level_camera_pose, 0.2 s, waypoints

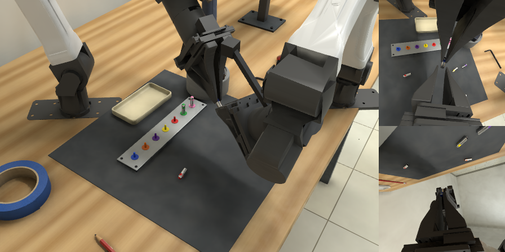R 51 419 551, 45 55 -70, 83 1 55, 7. L 67 428 527, -40 70 59, 83 0 56, 18. Camera 530, 1 67 75, 100 -1 0
R513605388545555430583501555007 L517607382460570559583500556018

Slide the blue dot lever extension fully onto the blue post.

R511604388545559433583502556000 L520607381464573558586502551018
